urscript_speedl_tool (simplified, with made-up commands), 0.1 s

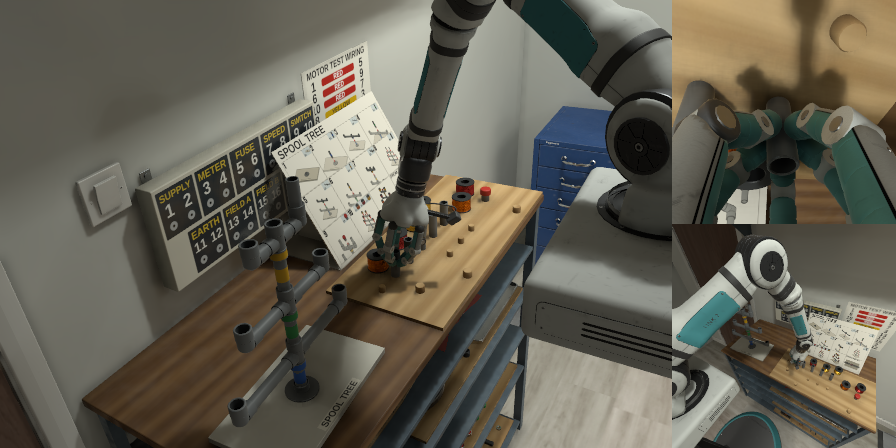R 56 711 1067, -24 97 -9, -91 -25 -33, 15, tips 0 -16 146, 13 -4 146, 8 11 146, -10 12 146, -16 -5 146. Base. Camera 767, -5 50 86, 100 10 0

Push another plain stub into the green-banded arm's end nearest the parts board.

speedl(in_tool([0.002, 0.018, -0.074, 0.00, 0.00, 0.00]), a=5)
rq_move(255)
set_thumb([0.000, 0.000, 0.000])
set_index([0.003, -0.009, 0.004])
set_middle([-0.002, 0.011, 0.003])
set_ring([0.000, 0.000, 0.000])
set_little([0.000, 0.000, 0.000])
set_base([0.000, 0.000, 0.00])
